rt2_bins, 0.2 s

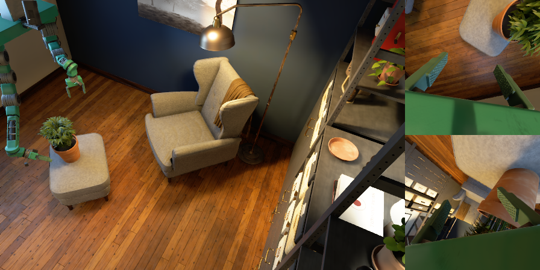R 438 -475 586, 70 45 -55, -71 34 -62, 104. L 400 -19 883, 2 -7 -100, -49 -87 5, 104. Base. Camera 1866 -1280 2413, -20 64 -74, 91 40 10

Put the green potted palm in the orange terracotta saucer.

0 114 131 123 119 131 156 0 128 128 128 128 128 128 0 128 128 128
